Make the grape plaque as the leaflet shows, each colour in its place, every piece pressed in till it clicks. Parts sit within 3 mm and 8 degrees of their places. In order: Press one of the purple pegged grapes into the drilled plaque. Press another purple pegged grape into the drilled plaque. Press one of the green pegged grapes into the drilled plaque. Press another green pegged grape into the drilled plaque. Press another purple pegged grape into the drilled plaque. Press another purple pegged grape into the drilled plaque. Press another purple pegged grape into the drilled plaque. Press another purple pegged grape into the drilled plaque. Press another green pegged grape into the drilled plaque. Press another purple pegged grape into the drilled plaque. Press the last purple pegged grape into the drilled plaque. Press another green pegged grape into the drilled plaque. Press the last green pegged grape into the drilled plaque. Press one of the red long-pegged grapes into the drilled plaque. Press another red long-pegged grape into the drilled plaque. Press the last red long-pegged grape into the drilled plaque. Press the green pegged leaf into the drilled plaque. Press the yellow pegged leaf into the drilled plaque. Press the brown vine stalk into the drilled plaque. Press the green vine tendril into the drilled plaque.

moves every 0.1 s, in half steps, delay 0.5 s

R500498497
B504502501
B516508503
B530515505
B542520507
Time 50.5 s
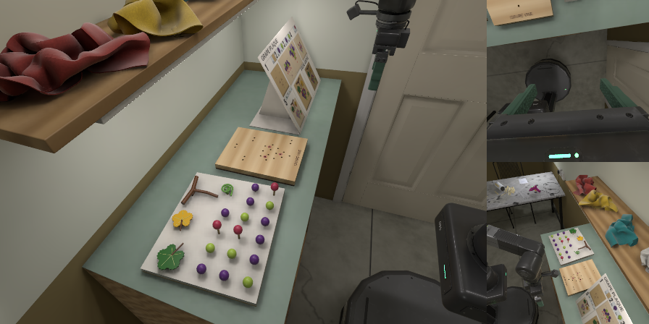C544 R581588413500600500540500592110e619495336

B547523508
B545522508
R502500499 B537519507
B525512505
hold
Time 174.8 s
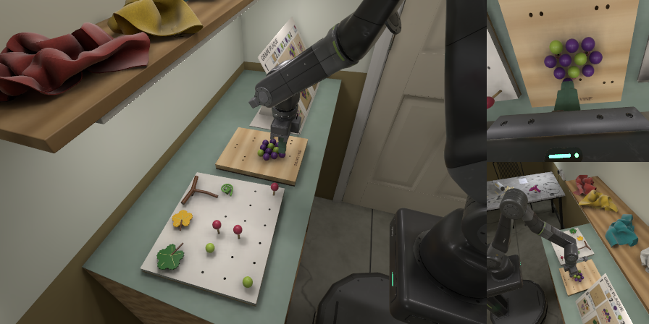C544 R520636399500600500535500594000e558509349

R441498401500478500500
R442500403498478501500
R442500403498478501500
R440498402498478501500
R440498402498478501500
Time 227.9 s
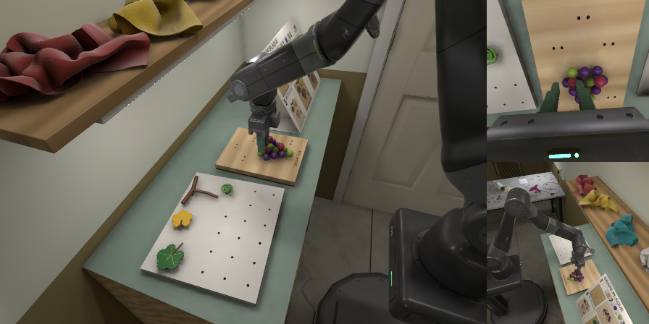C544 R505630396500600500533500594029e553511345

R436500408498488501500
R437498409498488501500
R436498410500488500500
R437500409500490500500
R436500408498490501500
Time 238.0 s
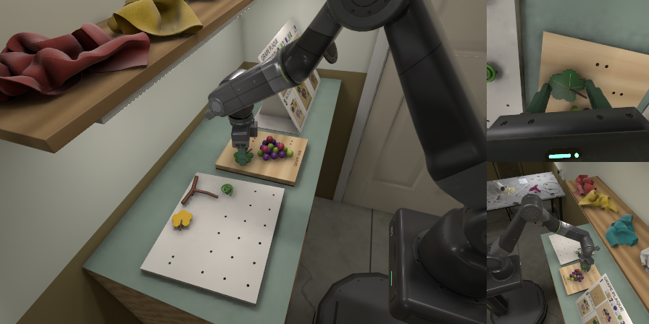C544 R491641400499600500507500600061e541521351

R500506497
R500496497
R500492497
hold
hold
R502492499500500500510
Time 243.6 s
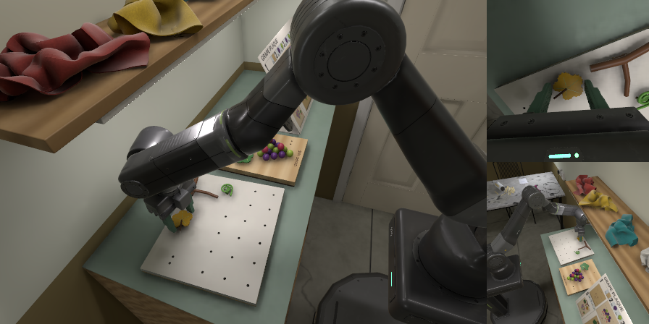C544 R451641343500600500555500583052e523529320

R503472500
R503472500
R503478500
R500486500
R500492500
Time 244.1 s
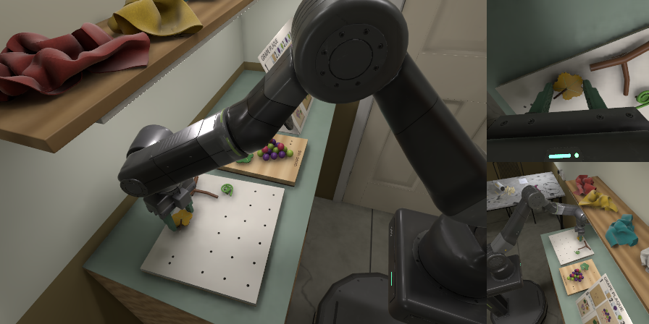C544 R451639343500600500555500583052e524528320

hold
hold
hold
R503486500
R504470502
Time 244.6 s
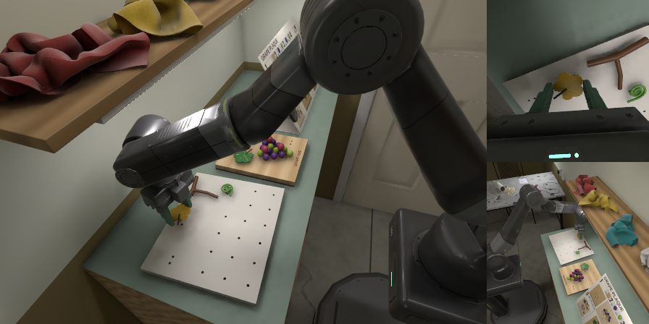C544 R451635343500600500555500583052e526526320

R511450514
R519440531
R536456558500502500500
R554482583
R561496595
R561498595502502499500
R559498593
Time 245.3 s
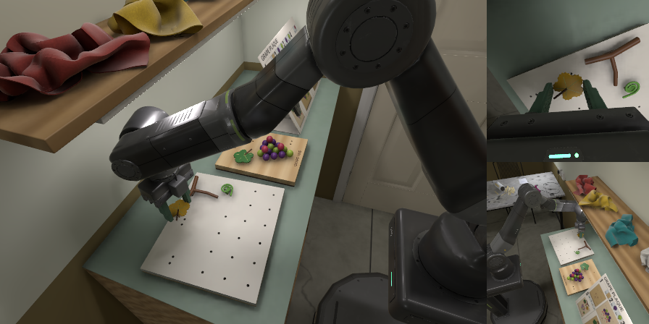C544 R452629344500600500555500583052e529523320

R558498595500502500500
R558498595500502500500
R559500593
R559498593503502500500
R559498593
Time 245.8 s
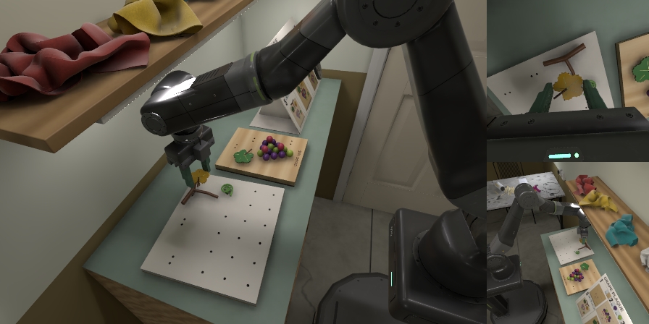C544 R465624365500600499556500583052e536518330

R559498593500502500500
R559500593500502500500
R557500593502502499500
R554502587502502499500
R545518569
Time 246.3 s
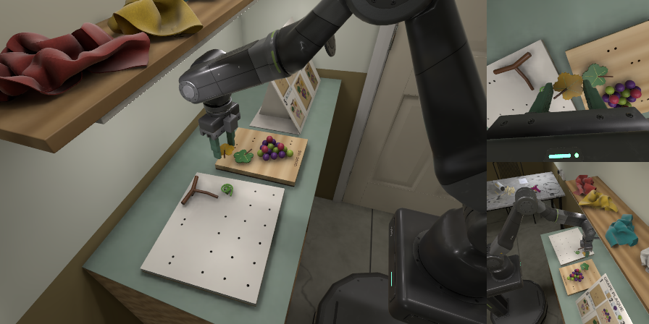C544 R481623393500600500558500582052e544516345

R532534546
R516538523
R506528508
R502516499
hold
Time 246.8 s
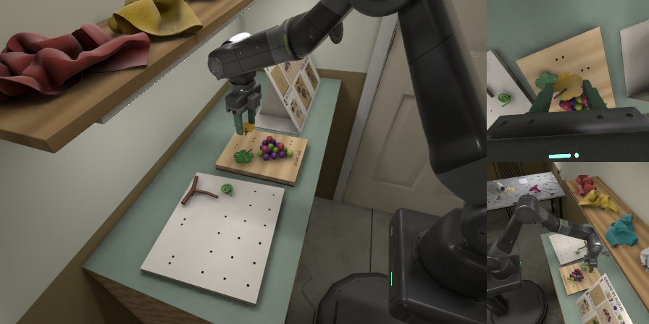C544 R496624417500600500559500581052e548519357

hold
hold
hold
hold
R499498496
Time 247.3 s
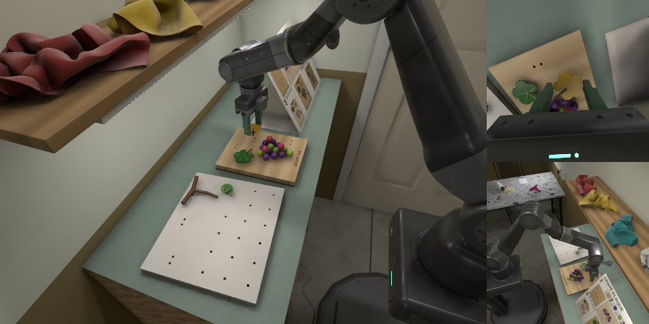C544 R499632422500600500559500581052e547522361

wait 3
R503506497
R502516496
R500522497501500502500
R500520497
R502518499
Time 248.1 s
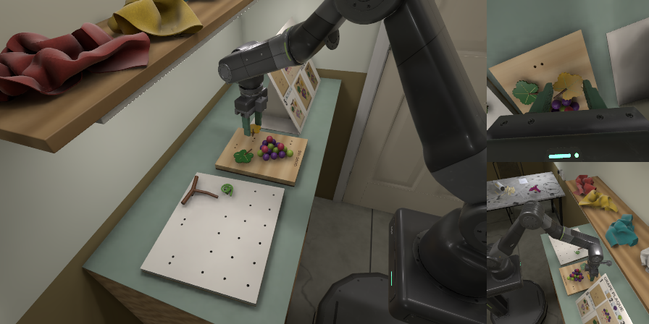C544 R499632422500600500559500581052e547522361

R502514499
hold
R500500497
R500498497
hold
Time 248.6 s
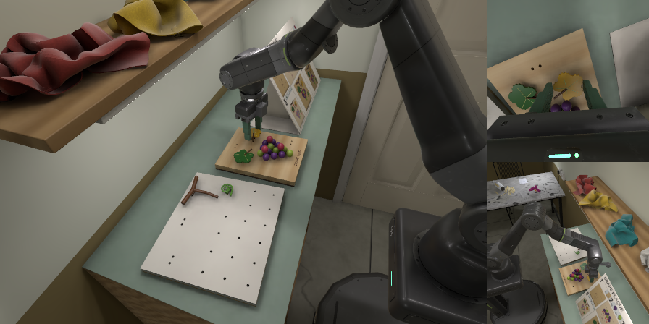C544 R499637422499600500559500581052e545524361

R502500499
R502506499
R500512497
R500516497
R500518497
R500518497
R500522497
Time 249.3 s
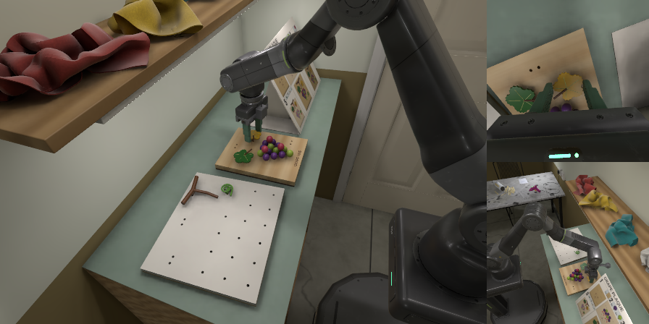C544 R499638422499600500559500581052e545525362

hold
R500520497
hold
hold
R500508497
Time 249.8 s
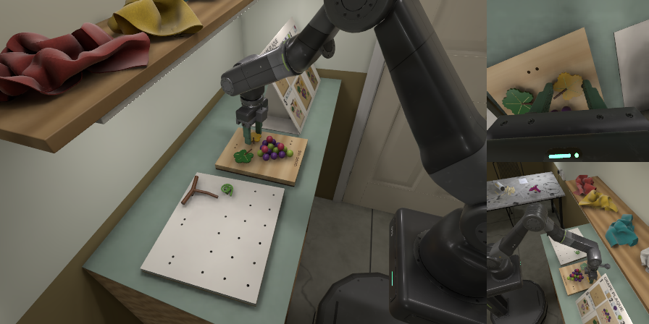C544 R499641422499600501559500581052e544526363

R500496497
R500492497
hold
hold
R500492497498502501510
R500492497498502501509
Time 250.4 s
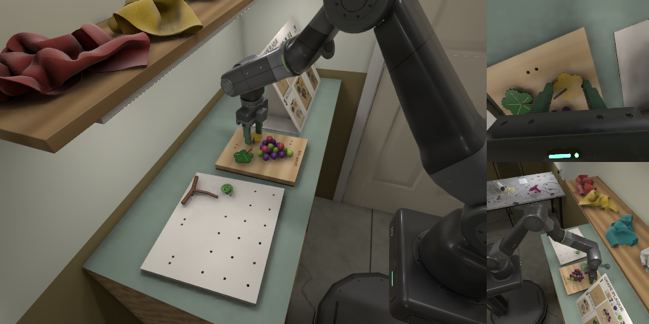C544 R499641422500600501559499581052e544526363

hold
hold
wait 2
R502494499
R502482499
R498462491500498500461
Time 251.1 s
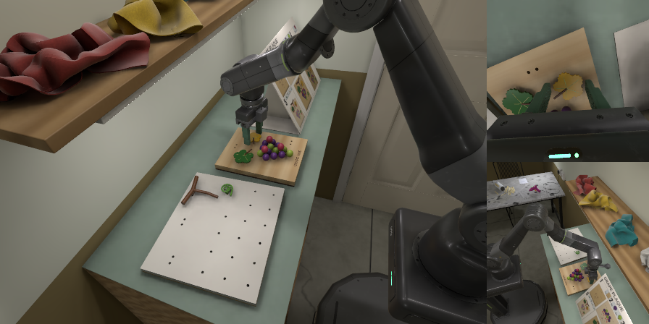C544 R499640422499600501559500580061e544525363

R491442482500496500500
R474444462500492500500
R455468434500486500500
R442490415502482499500
R439496411500480500500
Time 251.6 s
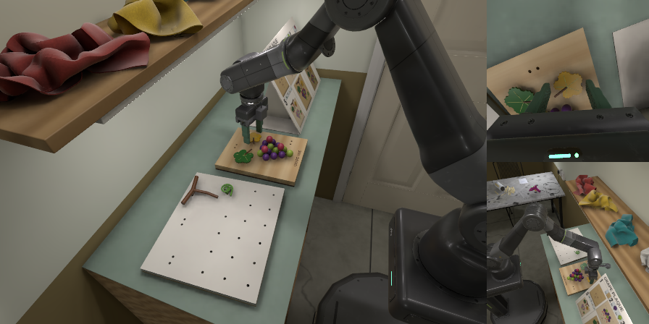C544 R499639422499600500560500580061e545525362

R439498411500480500500
R439498411500480500500
R439498411500482500500
R440498412498482501500
R440500412498480501500
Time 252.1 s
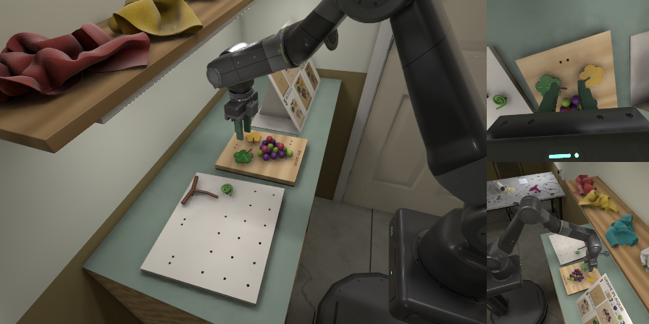C544 R490629409500600501552500586023e544520353

R440500412500480500500
R445504419500482500500
R453514432498484501500
R468524454498490501500
R485526478
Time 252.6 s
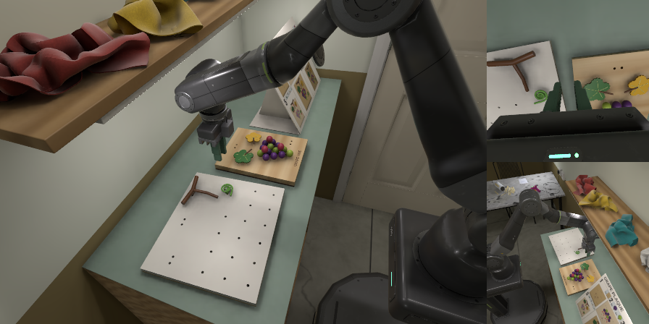C544 R471629383500600500534500594022e536520339

R497520493
R502508499
hold
hold
hold
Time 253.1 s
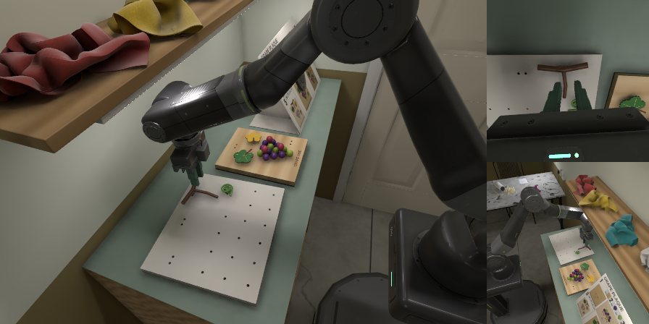C544 R460632367500600500521500598022e530524332

hold
hold
R504500502
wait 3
R502504499500498500500
R503512500
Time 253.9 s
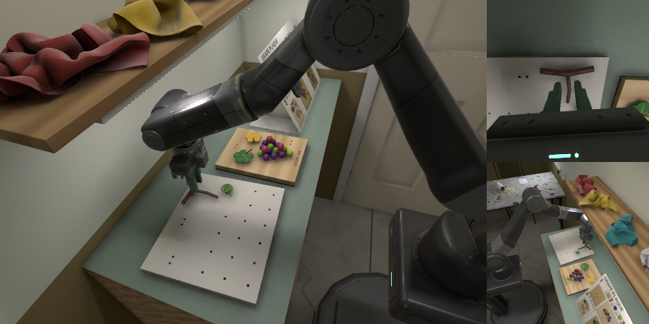C544 R459635366500600500521500598022e529525332

R504522499
R504526499
R504524499
R502516499
R502508499
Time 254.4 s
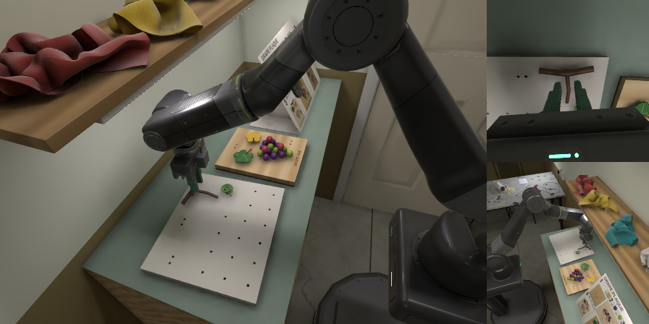C544 R459635366500600500520500598022e529525332

hold
hold
R503498500500500500478
hold
hold
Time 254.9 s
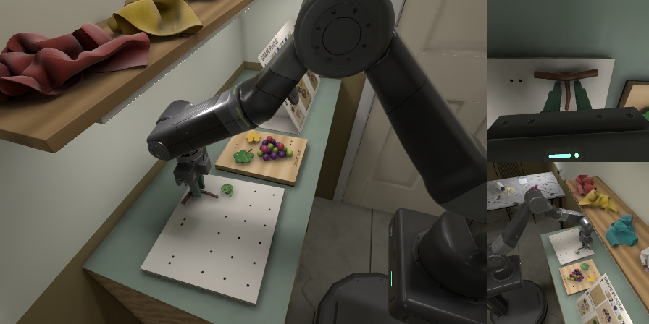C544 R460641366500600500520500598022e526528332

hold
hold
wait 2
R500492500
R500484500
R502476499
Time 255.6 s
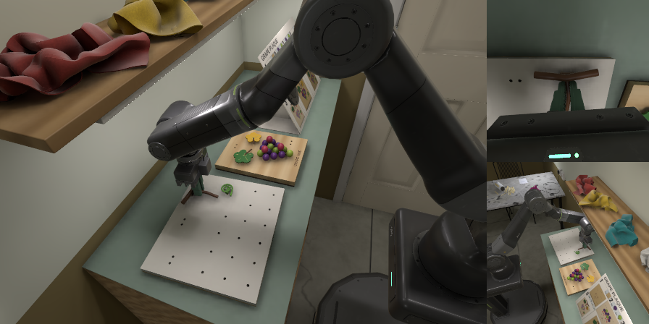C544 R460641366500600500520500598007e526528332

R502470499
R501474502
R501482502
R503490500
hold
R502498499
hold
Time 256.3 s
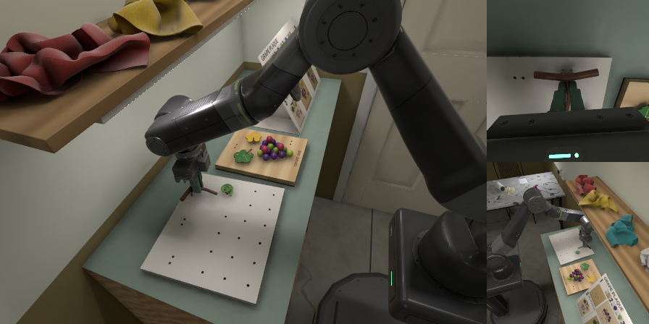C544 R460637366500600500520500598007e528526332

R502496499
R502486499
R504472502
R510452512
R520440528499500498500
R537454555499502496500
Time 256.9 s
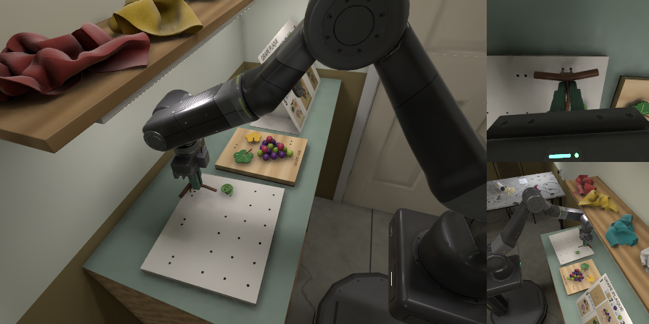C544 R460635366500600500520500598007e529525332

R549480581499504496500
R557496593499504496500
R559498593499504496500
R558498592499502496500
R558500592498502494500
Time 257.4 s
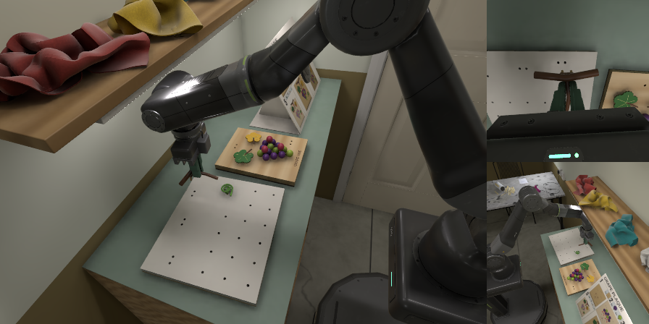C544 R464624372501600500521500598007e534520334

R558500592499504493500
R554502587501504494500
R545516569500502497500
R532532546500502497500
R517536525
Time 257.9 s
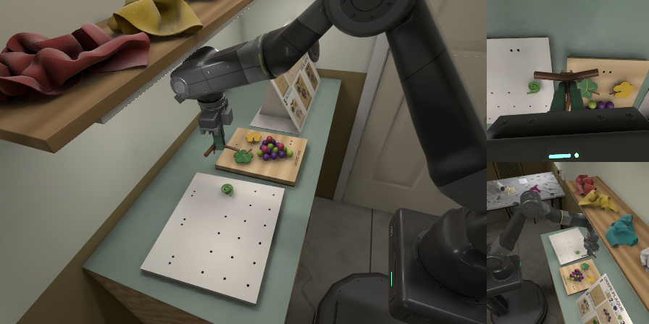C544 R477624395504600498523501597007e538521344

R506528508
R502514499
R500504497
hold
hold
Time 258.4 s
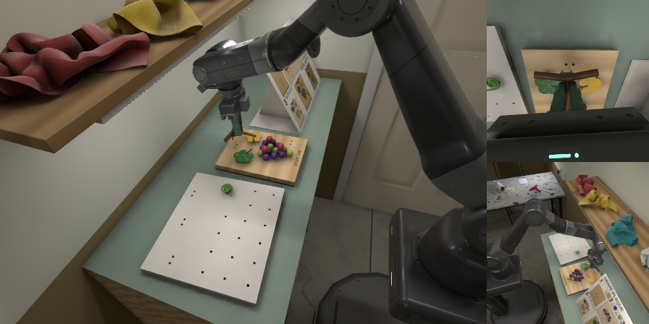C544 R488629413509600497526501597007e540525356

hold
hold
hold
R502498496
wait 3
R500508497
R500520497
R500524497
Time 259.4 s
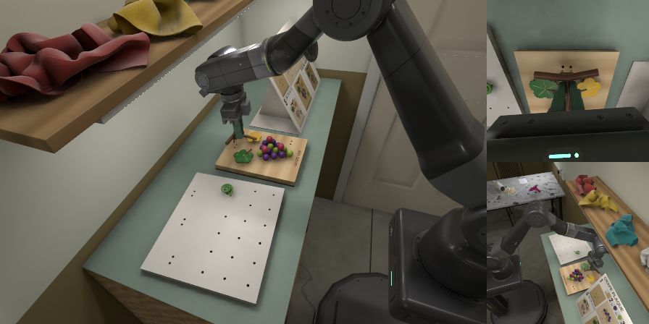C544 R488632414509600497526501597007e539526357

R500522500
R502520499
R502516499
R500512497
hold
hold
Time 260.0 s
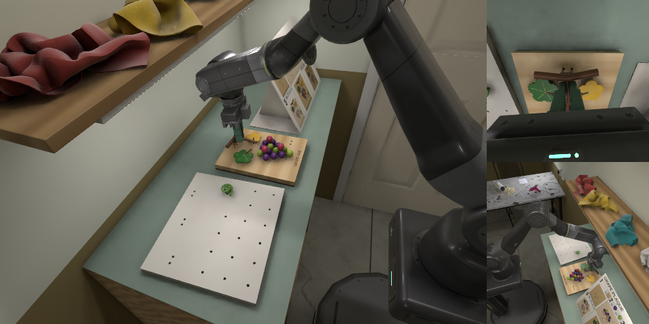C544 R488635413509600497526501597007e538528358

hold
R500496497500500500510
R500496497500500500509
hold
hold
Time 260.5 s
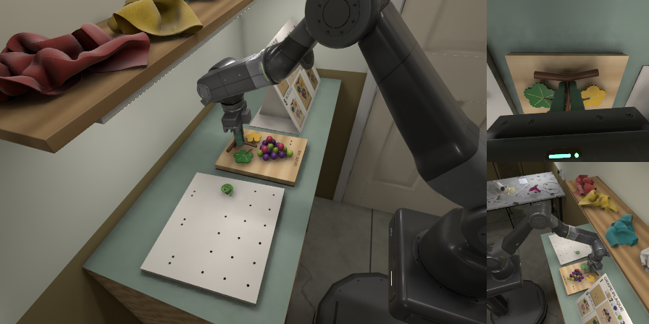C544 R488639413509600497526500597007e537529359

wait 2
R502492499
R502480499
R496474501
R485480504
R484492503
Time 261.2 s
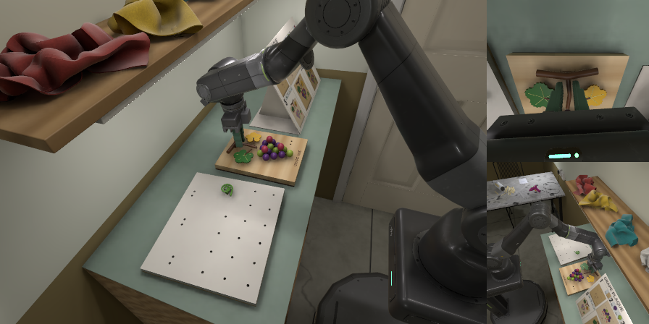C544 R488639413509600497526500597016e537529359

hold
hold
R502496499501500502484
hold
R502498499
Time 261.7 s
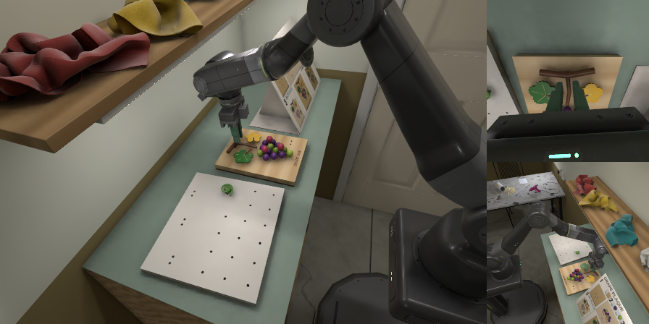C544 R486635414509600497526500597016e537529358

hold
hold
hold
R502500499
R502506499
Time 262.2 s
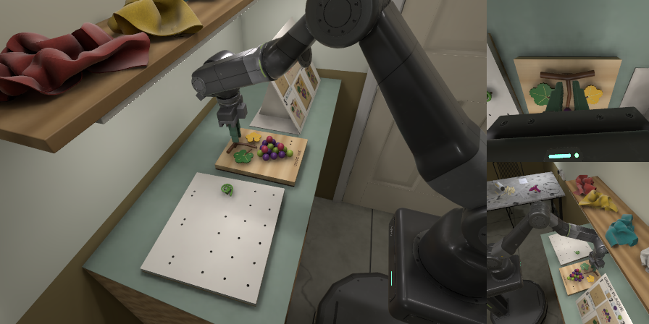C544 R485634414508600498526500597011e537529358

R502512499
R502518499
R500520497
R500520497
R500524497
R502526499
